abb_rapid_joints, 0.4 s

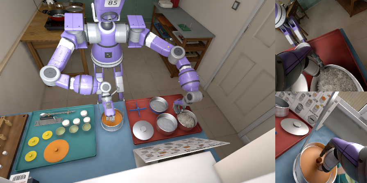R joints 96 30 -105 113 23 -75 94, 469 -24 52, 2 0 -100, 100 9 2, 15, tips 15 26 124, 15 68 125, 6 43 73, -10 40 65. L joints 106 52 -106 51 106 -85 -163, 497 462 60, 28 11 -95, 89 33 30, 0, tips 16 -40 124, 20 -55 125, 4 -54 125, -13 -50 122. Torso joints 417. Base. Camera 990 -51 879, -65 22 -73, 22 97 10
T_ROB_R: MoveAbsJ [96.3,29.9,-104.5,112.8,23.3,-74.5,94.1], vmax, fine, tool0;
T_ROB_R: g_MoveTo 14.6;
T_ROB_R: Set_thumb [15.1,25.8,124.3];
T_ROB_R: Set_index [15.3,67.6,125.3];
T_ROB_R: Set_middle [6.5,43.2,73.5];
T_ROB_R: Set_ring [-10.0,40.0,65.5];
T_ROB_L: MoveAbsJ [105.6,52.2,-105.7,51.2,106.3,-84.7,-163.4], vmax, fine, tool0;
T_ROB_L: g_MoveTo 0.0;
T_ROB_L: Set_thumb [15.7,-40.2,123.6];
T_ROB_L: Set_index [20.1,-54.6,124.8];
T_ROB_L: Set_middle [4.1,-53.7,125.1];
T_ROB_L: Set_ring [-12.6,-50.0,122.0];
Set_torso [417.1];
Set_base [0.0,0.0,0.0];

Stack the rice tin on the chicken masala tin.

T_ROB_R: MoveAbsJ [96.3,29.9,-104.5,112.9,23.3,-74.6,94.1], vmax, fine, tool0;
T_ROB_R: g_MoveTo 14.4;
T_ROB_R: Set_thumb [14.9,25.9,124.3];
T_ROB_R: Set_index [15.3,67.7,125.5];
T_ROB_R: Set_middle [6.4,43.7,73.6];
T_ROB_R: Set_ring [-10.0,40.0,65.6];
T_ROB_L: MoveAbsJ [107.5,53.9,-105.2,54.0,105.4,-86.0,-162.0], vmax, fine, tool0;
T_ROB_L: Set_thumb [19.0,-72.6,106.1];
T_ROB_L: Set_index [20.1,-35.6,115.8];
T_ROB_L: Set_middle [4.8,-43.2,119.1];
T_ROB_L: Set_ring [-12.6,-50.3,122.0];
